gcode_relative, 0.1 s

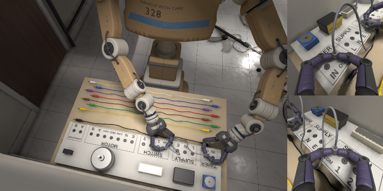R 587 82 53, 64 52 -56, 64 -77 2, 7, tips 0 -12 130, 0 11 130. L 587 257 53, 56 -59 -58, -74 -67 -3, 7, tips 0 12 130, 0 -11 130. Base. Camera 750 45 890, -44 -12 -89, -19 98 -4

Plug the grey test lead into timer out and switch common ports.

T1 G91 G1 X-0.7 Y-0.6 Z-1.4 A0.0 B0.0 C0.0 S0.0
T2 G91 G1 X-0.5 Y-0.3 Z-1.0 A0.0 B0.0 C0.0 S0.0
